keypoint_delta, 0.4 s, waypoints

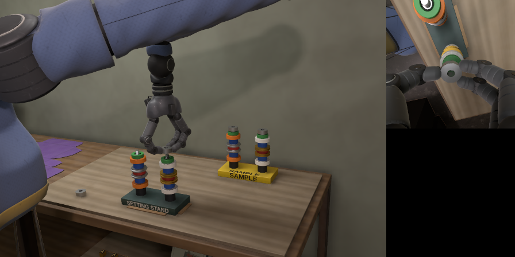R -100 414 1151, -1 100 -1, 78 1 63, 25, tips 0 -26 158, 15 22 160, -15 21 160. Base. Camera 612, -1 29 96, 100 5 0

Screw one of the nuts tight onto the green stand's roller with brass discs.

R503505503511501508489500490t500509496i500490495m500492496 B500500500
